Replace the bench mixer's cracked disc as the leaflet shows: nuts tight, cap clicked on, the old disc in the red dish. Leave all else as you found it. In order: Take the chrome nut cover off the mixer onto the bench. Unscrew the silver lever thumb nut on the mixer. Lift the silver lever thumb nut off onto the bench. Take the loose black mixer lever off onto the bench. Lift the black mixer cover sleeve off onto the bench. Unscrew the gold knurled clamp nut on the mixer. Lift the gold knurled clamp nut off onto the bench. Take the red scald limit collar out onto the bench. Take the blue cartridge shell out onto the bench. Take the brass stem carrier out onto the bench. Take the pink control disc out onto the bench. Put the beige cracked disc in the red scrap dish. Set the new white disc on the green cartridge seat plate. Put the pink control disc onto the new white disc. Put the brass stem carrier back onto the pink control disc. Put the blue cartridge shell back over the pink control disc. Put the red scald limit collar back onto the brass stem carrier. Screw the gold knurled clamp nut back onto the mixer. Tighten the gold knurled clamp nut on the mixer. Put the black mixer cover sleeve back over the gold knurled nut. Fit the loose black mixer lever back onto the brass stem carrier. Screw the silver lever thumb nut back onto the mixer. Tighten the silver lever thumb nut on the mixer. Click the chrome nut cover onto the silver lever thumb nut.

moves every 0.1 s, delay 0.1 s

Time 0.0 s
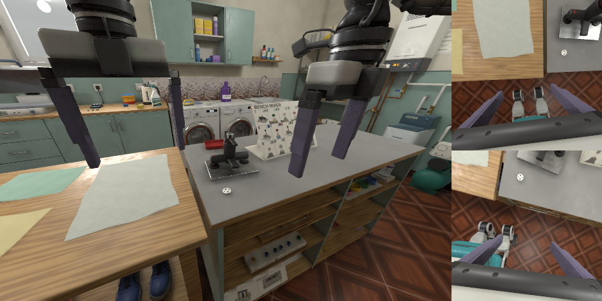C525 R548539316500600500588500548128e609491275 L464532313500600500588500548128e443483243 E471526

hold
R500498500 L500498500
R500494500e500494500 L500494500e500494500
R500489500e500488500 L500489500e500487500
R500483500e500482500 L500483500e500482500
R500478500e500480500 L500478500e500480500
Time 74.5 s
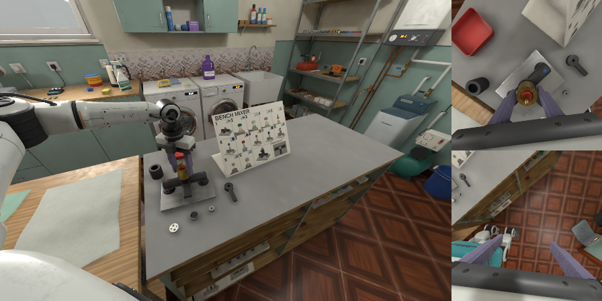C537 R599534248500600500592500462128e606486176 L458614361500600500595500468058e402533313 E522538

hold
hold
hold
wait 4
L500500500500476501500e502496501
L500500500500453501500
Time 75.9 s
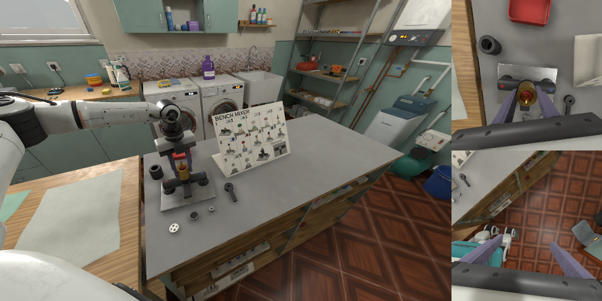C537 R599535249500600500592500462128e606486176 L458614361500600500573500568048e402531313 E522538

L500500500500445500500
L500500500500446500500
L499500500500446500500e502496501
L499500500500445500500
L500500500500445500500
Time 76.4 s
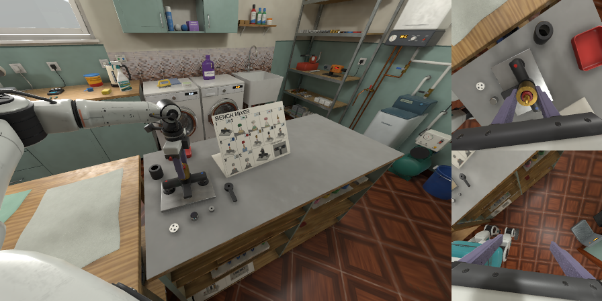C537 R599535248500600500592500462128e606486176 L458614361500600500478500598048e402531313 E522538

L500500500500445500500
L500500500500445500500e501496500
L500500500500446500500
L500500500500446500500
L500500500500445500500
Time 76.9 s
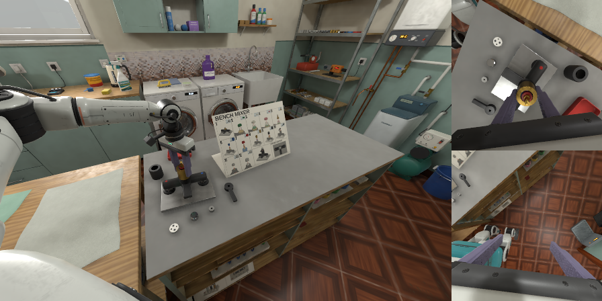C537 R599535248500600500592500462128e606486176 L458614361500600500405500531048e403530313 E522538

L500500500500445500500
L500500500500446500500e501496500
L500500500500446500500
L500500500500445500500
L500500500500445500500
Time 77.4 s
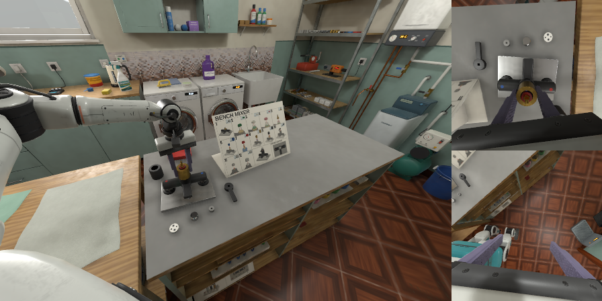C537 R599535249500600500592500462128e606486176 L458614361500600500425500433048e403529313 E522538

L500500500500445500500e501497500
L500500500500445500500
L500500500500446500500
L500500500500450500510
L500500500500468500500
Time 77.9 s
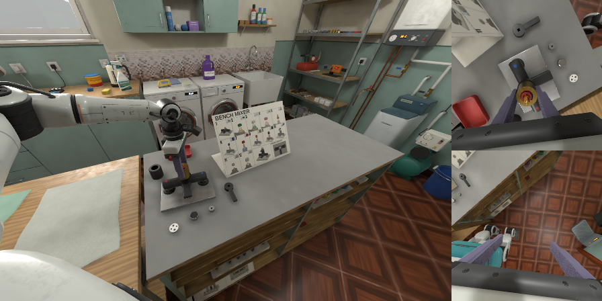C537 R599534249500600500592500462128e606486176 L458614361500600500519500402048e403528313 E522538

hold
hold
hold
hold
L500500500500523500500e500499500
L500500500500546500500
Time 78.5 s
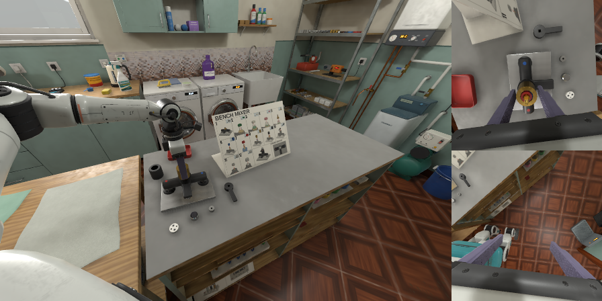C537 R599535248500600500592500462128e606486176 L458614361500600500533500405058e403528313 E522538

L500500500500554500500
L500500500500554500500e500500500
L500501500500554500500
L500500500500555500500
L499500500500555500500
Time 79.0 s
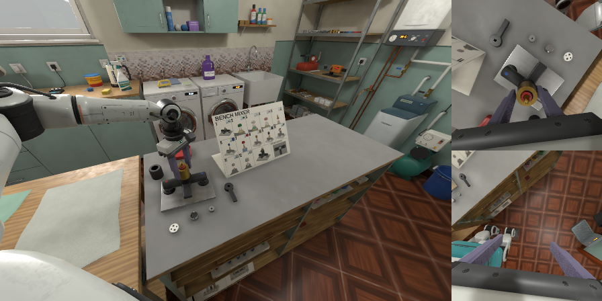C537 R599535248500600500592500462128e606486176 L458614361500600500436500423058e403529313 E522538

L500500500500554500500
L500500500500554500500e499499499
L500500500500555500500
L501500500500555500500
L500500500500554500500
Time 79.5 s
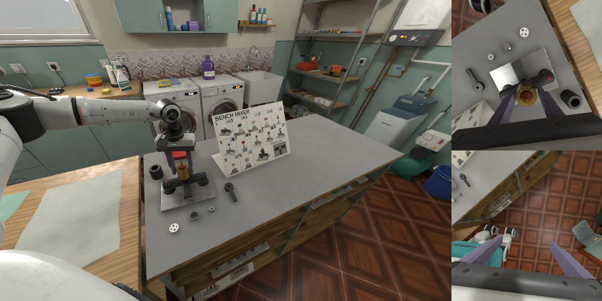C537 R599535249500600500592500462128e606486176 L458614361500600500401500516058e403530313 E522538

L500500500500554499500
L500500500500555499500e500499500
L500500500500555500500
L500499500500554500500
L500500500500554500500
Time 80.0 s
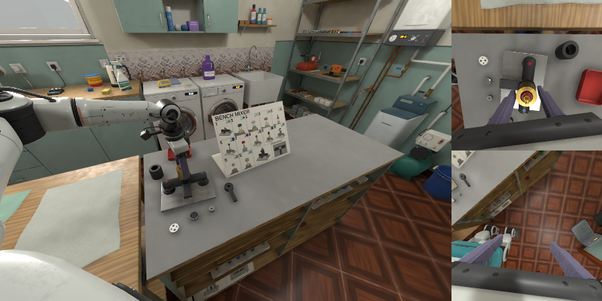C537 R599535249500600500592500462128e606486176 L458614361500600500464500593058e402531313 E522538

L500500500500554500500
L499501500500554500500e501501501
L500500500500555500500
L500499500500555500500
L500500500500554500500
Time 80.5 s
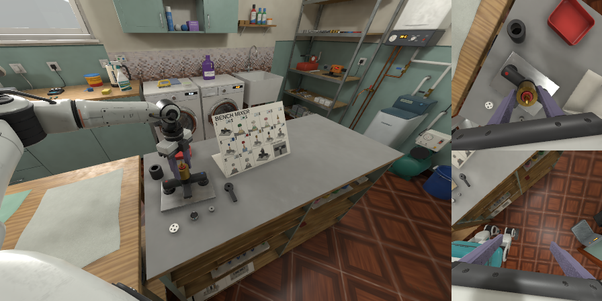C537 R599535249500600500592500462128e606486176 L458614361500600500563500578058e402532313 E522538

L500500500500554500500e502498501
L500500500500555501500
L500500500500555500500
L500501500499550500500
L500500501500531500500
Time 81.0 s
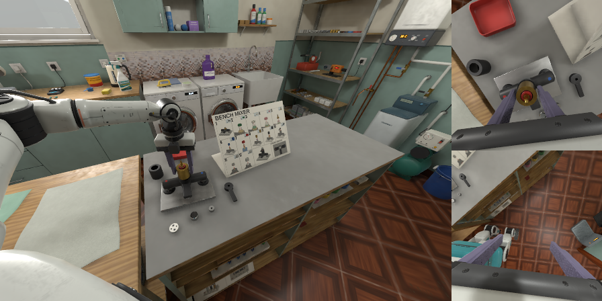C537 R599534249500600500592500462128e606486176 L458614361500600500599500486058e402532313 E522538

L500500500
hold
L500500500500500500479
L500500500
hold
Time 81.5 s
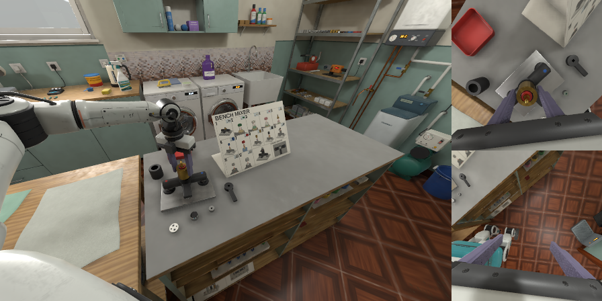C537 R599534248500600500592500462128e606486176 L458614361500600500595500468058e402532313 E522538

hold
hold
hold
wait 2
L500500500500477500500
L500500500500454500500e502496501
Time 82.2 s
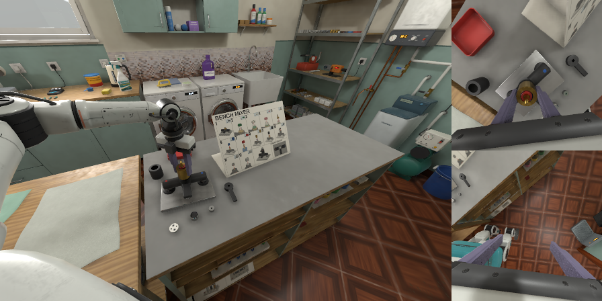C537 R599534249500600500592500462128e606486176 L458614361500600500598500482048e402533313 E522538

L500500500500446500500
L500500500500445500500
L500500500500445500500
L500500500500446500500
L500500500500446500500e502496501
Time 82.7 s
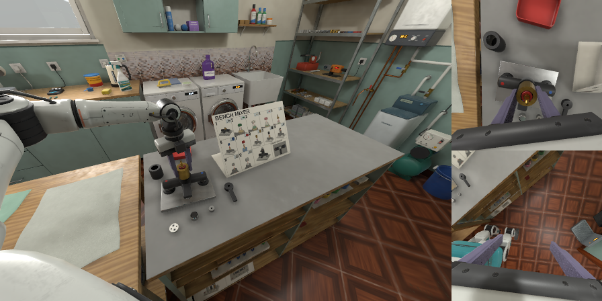C537 R599534248500600500592500462128e606486176 L458614361500600500566500575048e402532313 E522538

L500500500500445500500
L500500500500445500500
L500500500500446500500
L500500500500446500500
L500500500500445500500e501495500
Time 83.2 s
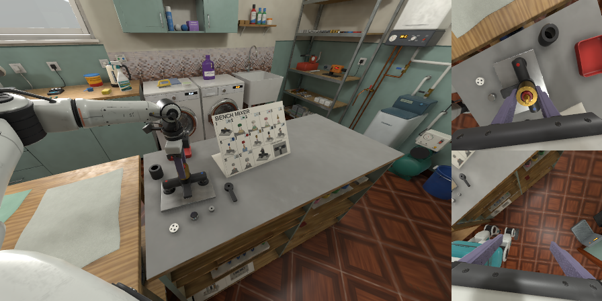C537 R599535248500600500592500462128e606486176 L458614361500600500468500595048e402531313 E522538

L500500500500445500500
L500500500500445500500
L500500500500445500500
L500500500500446500500
L500500500500446500500
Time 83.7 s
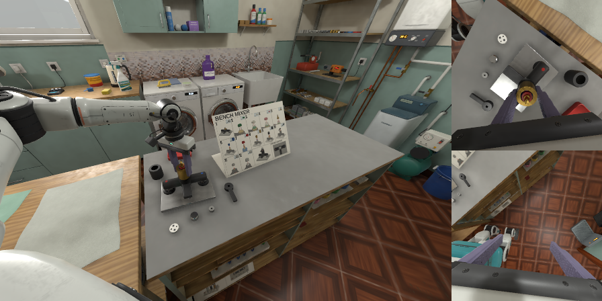C537 R599535248500600500592500462128e606486176 L458614361500600500402500520048e403530313 E522538

L500500500500445500500e501496500
L500500500500445500500
L500500500500446500500
L500500500500446500500
L500500500500445500500e501496500
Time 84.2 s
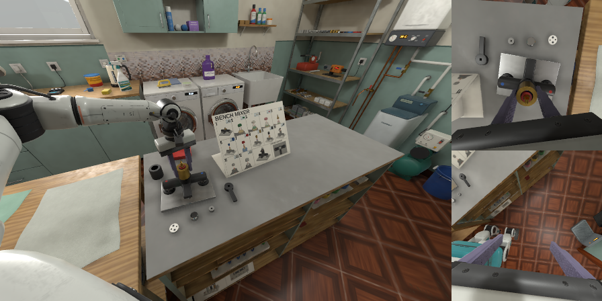C537 R599535248500600500592500462128e606486176 L458614361500600500433500426048e403529313 E522538

L500500500500445500500
L500500500500445500500
L500500500500445500500
L500500500500450500510e501496500
L500500500500469500500
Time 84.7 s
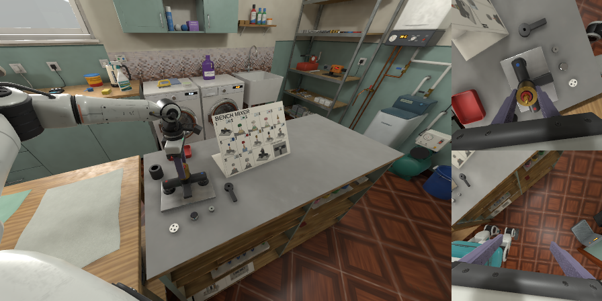C537 R599535248500600500592500462128e606486176 L458614361500600500528500404048e403528313 E522538

L500500500500489500500
hold
hold
hold
L500500500500523500500
L500500500500546500500
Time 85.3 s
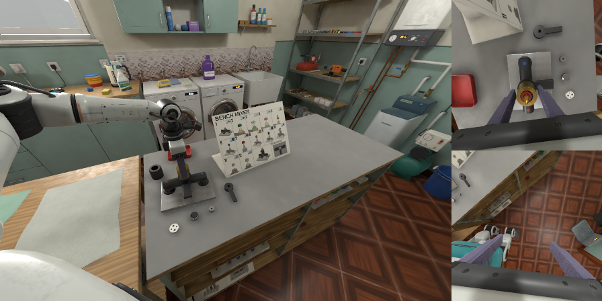C537 R599535248500600500592500462128e606486176 L458614361500600500524500403058e403528313 E522538

L499500500500554500500
L500500500500555500500
L500500500500555500500e500501500
L500500500500554500500
L500499500500554500500
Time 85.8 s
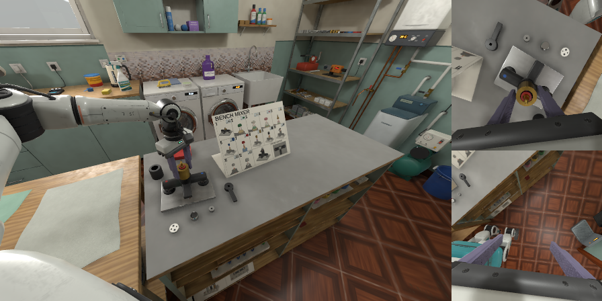C537 R599535249500600500592500462128e606486176 L458614361500600500429500430058e403529313 E522538

L500500500500555500500e500500500
L500500500500555500500
L501500500500554500500
L500500500500554500500
L500500500500554499500
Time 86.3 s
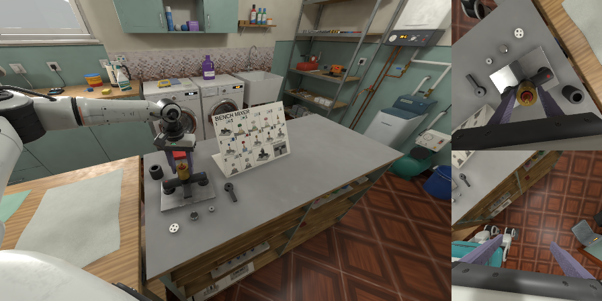C537 R599535248500600500592500462128e606486176 L458614361500600500404500526058e403530313 E522538

L500500500500554500500e500500500
L500500500500555500500
L500500500500555500500
L499500500499554500500
L500500500499554500500e502499501
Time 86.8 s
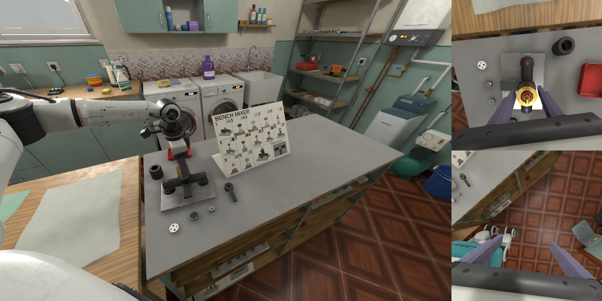C537 R599535249500600500592500462128e606486176 L458614361500600500474500597058e402531313 E522538

L500500500500554500500
L500500500500555500500
L500500500500555500500
L500500500500554500500
L500500500500554500500e500499500
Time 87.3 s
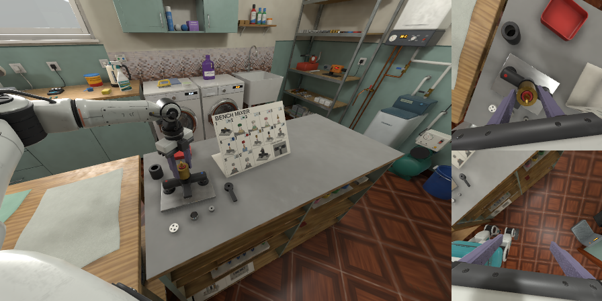C537 R599534249500600500592500462128e606486176 L458613361500600500570500571058e402532313 E522538

L500500500500554500500
L500500500500555500500
L500500500499555500500
L500500500499550500500e502498501
L500500500500531500500
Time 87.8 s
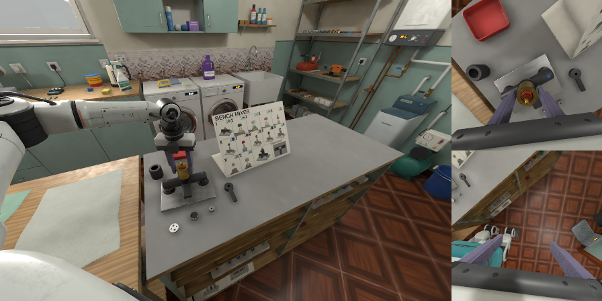C537 R599535248500600500592500462128e606486176 L458614361500600500598500478058e402532313 E522538

hold
L500500500500502500500
L500500500500500500478
hold
hold
hold
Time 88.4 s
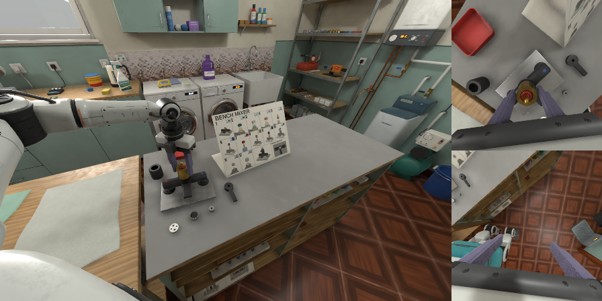C537 R599534249500600500592500462128e606486176 L458613361500600500595500469058e402532313 E522538

hold
hold
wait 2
L500500500500477500500
L500500500500454500500
L500500500500446500500
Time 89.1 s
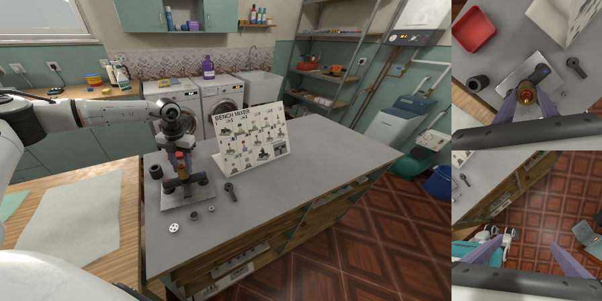C537 R599534249500600500592500462128e606486176 L458613361500600500600500492048e402532313 E522538

L500500500500446500500
L500500500500445500500e500498500
L499500500500445500500
L499500500500446500500
L499500500500446501500e501497500
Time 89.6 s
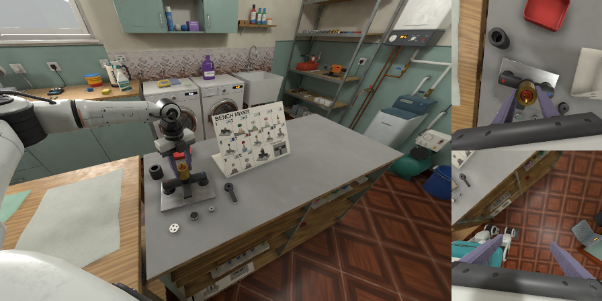C537 R599535248500600500592500462128e606486176 L458614361500600500557500582048e402532313 E522538

L499500500500445501500
L499500500500445500500
L499500500500445500500
L499500500500446500500e502496501
L499500500500446500500
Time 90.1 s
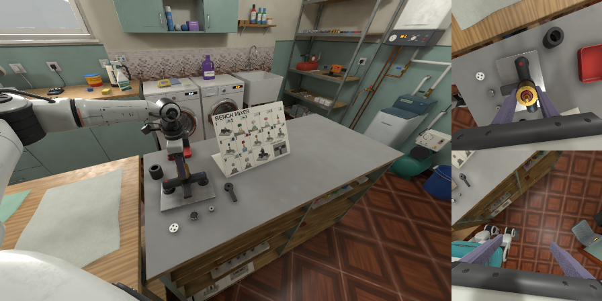C537 R599535249500600500592500462128e606486176 L458613361500600500458500591048e402530313 E522538

L499500500500445500500
L499500500500445500500
L499500500500445500500e502497501
L499500500500446500500
L500500499500446500500
